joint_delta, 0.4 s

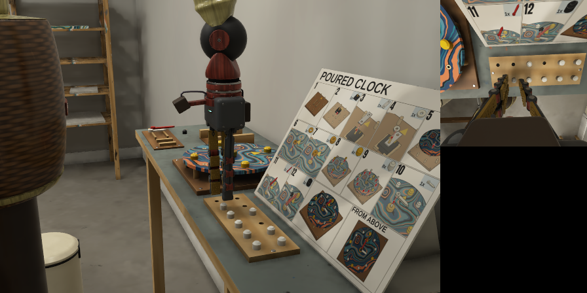R joints 29 37 46 83 1 14 -29, 476 -245 56, 0 0 -100, -1 -100 0, 25. Torso joints 472. Base. Camera 200 -1029 369, 31 91 -27, 95 -32 -1

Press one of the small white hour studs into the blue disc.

R503522503485501490496500 B500500500
